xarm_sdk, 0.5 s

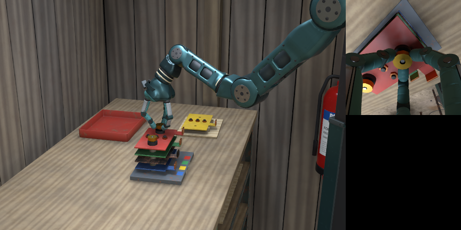R 322 -477 983, -1 1 -100, -92 40 1, 24, tips 0 -22 151, 17 10 151, -17 10 151. Base. Camera 1003 840 1555, -45 -82 -34, -87 48 0
arm.set_servo_cartesian([322.3, -476.8, 983.5, 179.4, 0.2, -113.4])
arm.set_gripper_position(135)
arm.move_thumb(0.0, -21.6, 150.9)
arm.move_index(16.9, 9.7, 151.0)
arm.move_middle(-16.5, 9.5, 151.0)
base.move(0.0, 0.0, 0.0)

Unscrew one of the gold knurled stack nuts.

arm.set_servo_cartesian([323.4, -477.6, 984.5, 179.9, 0.2, -69.5])
arm.set_gripper_position(129)
arm.move_thumb(0.0, -22.4, 151.1)
arm.move_index(18.0, 9.8, 151.3)
arm.move_middle(-17.8, 9.7, 151.3)
